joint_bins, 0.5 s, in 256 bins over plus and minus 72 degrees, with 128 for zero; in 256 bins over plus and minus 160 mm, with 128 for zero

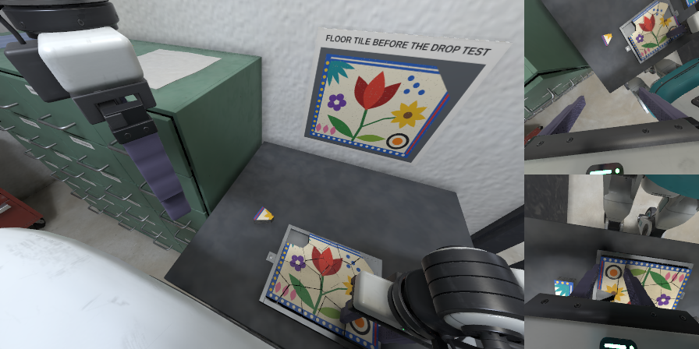R joints 79 40 -93 139 -103 90 -81, 265 -124 40, 0 0 -100, 0 100 0, 58. L joints -4 126 45 130 141 -91 31, 250 240 308, 0 0 -100, -44 -90 0, 128. Torso joints 330. Base. Camera 143 33 500, 63 29 -72, 41 -91 0

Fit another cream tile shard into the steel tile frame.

130 129 131 129 133 130 130 126 128 128 128 128 128 128 128 255 128 128 128 128
